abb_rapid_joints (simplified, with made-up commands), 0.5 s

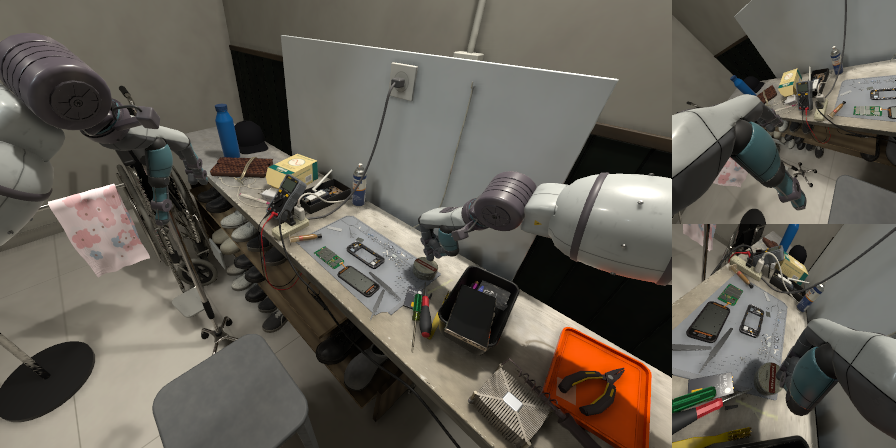R joints 120 51 -98 99 -113 44 -156, 826 -189 63, 3 -4 -100, 84 54 0, 0, tips 29 55 100, 26 57 153, 8 54 93. L joints 84 57 -25 117 56 -95 36, 727 346 275, 0 0 -100, -100 0 0, 119, tips 22 14 152, 30 -130 154, 6 -130 154. Torso joints 291. Camera 262 7 574, 79 7 -60, 8 -100 0
T_ROB_R: MoveAbsJ [119.7,51.0,-97.8,99.1,-113.0,44.4,-155.9], v10, fine, tool0;
T_ROB_R: g_MoveTo 0.0;
T_ROB_R: Set_thumb [29.5,54.8,99.7];
T_ROB_R: Set_index [26.5,56.9,152.6];
T_ROB_R: Set_middle [8.2,54.5,93.1];
T_ROB_L: MoveAbsJ [83.7,57.1,-25.4,117.1,56.0,-94.7,36.3], v10, fine, tool0;
T_ROB_L: g_MoveTo 119.0;
T_ROB_L: Set_thumb [21.5,13.5,151.9];
T_ROB_L: Set_index [29.9,-129.6,153.6];
T_ROB_L: Set_middle [5.8,-130.1,154.5];
Set_torso [291.0];

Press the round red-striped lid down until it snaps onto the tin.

T_ROB_R: MoveAbsJ [124.9,54.3,-95.1,105.7,-109.4,51.2,-155.1], v200, fine, tool0;
T_ROB_R: Set_thumb [29.9,54.4,99.8];
T_ROB_R: Set_index [26.2,60.0,153.4];
T_ROB_R: Set_middle [8.2,54.3,93.4];
T_ROB_L: MoveAbsJ [83.5,57.1,-25.4,117.1,56.0,-94.6,36.3], v10, fine, tool0;
